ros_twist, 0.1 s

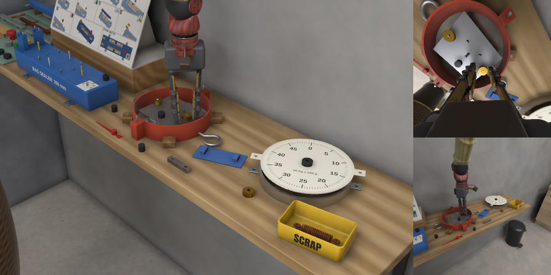R 668 -141 53, -1 0 -100, 65 -76 0, 32. Camera -236 -845 723, 68 48 -55, 58 -82 0

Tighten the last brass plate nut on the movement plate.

twist: {linear: {x: -0.001, y: 0.004, z: -0.001}, angular: {x: 0.00, y: 0.01, z: 2.02}}
gripper: {position: 0.032}
